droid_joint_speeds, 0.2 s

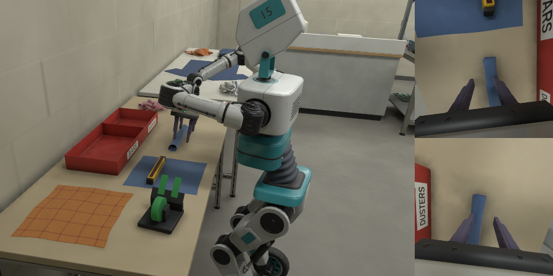R joints 111 33 -122 100 100 -63 -45, 495 -156 44, 11 4 -99, -96 -27 -12, 54. L joints 98 7 -102 89 91 -80 7, 457 -21 44, 12 3 -99, 96 27 12, 54. Torso joints 293. Base. Camera -272 1360 770, 36 -84 -42, -91 -41 5

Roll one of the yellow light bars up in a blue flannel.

[0.02, -0.03, 0.06, -0.10, 0.09, -0.09, -0.08, 0.57, 0.02, 0.02, 0.06, -0.10, 0.09, -0.05, -0.13, 0.58, 0.000, 0.000, 0.000, 0.00]
